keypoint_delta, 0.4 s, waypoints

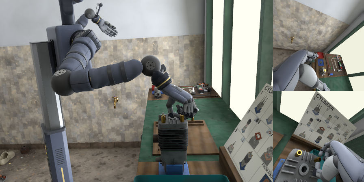R 142 331 807, -1 100 -1, 95 0 -32, 9, tips 17 30 106, 17 65 108, 7 44 73, -10 40 64, -21 39 58. L -159 21 1869, 82 54 -17, 1 -32 -95, 96, tips 15 12 123, 21 -106 124, 4 -106 125, -13 -107 122, -28 -104 102. Base. Camera 576, -2 26 97, 100 7 0

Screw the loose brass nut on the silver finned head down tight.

R503500500506500482495500521t500500500i500500500m499499501r500500501l500500501 L501500500 B500500500
